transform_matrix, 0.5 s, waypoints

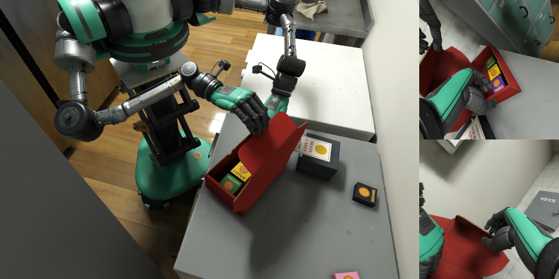R 584 33 254, 73 19 -66, 64 16 75, 16, tips 15 30 124, 21 63 125, 4 60 124, -12 64 122, -27 66 109. L 538 134 101, 18 3 -98, -29 96 -2, 25, tips 15 -27 124, 21 -67 125, 4 -68 125, -13 -68 121, -28 -71 109. Base. Camera 846 -299 720, -50 35 -79, 57 82 0
right matrix: -0.248 0.641 0.727 0.584 0.969 0.158 0.191 0.033 0.008 0.751 -0.660 0.254; gripper: 0.016; thumb: 0.015 0.030 0.124; index: 0.021 0.063 0.125; middle: 0.004 0.060 0.124; ring: -0.012 0.064 0.122; little: -0.027 0.066 0.109
left matrix: -0.940 -0.289 0.180 0.538 -0.288 0.957 0.033 0.134 -0.182 -0.021 -0.983 0.101; gripper: 0.025; thumb: 0.015 -0.027 0.124; index: 0.021 -0.067 0.125; middle: 0.004 -0.068 0.125; ring: -0.013 -0.068 0.121; little: -0.028 -0.071 0.109
base: 0.000 0.000 0.000

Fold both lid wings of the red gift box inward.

right matrix: -0.289 0.845 0.449 0.600 0.942 0.168 0.290 -0.019 0.170 0.507 -0.845 0.289; gripper: 0.026; thumb: 0.015 0.026 0.124; index: 0.021 0.067 0.125; middle: 0.004 0.067 0.125; ring: -0.012 0.068 0.122; little: -0.027 0.070 0.109
left matrix: -0.713 -0.699 0.062 0.529 -0.698 0.697 -0.162 0.178 0.070 -0.159 -0.985 0.144; gripper: 0.026; middle: 0.004 -0.067 0.125; little: -0.028 -0.070 0.109
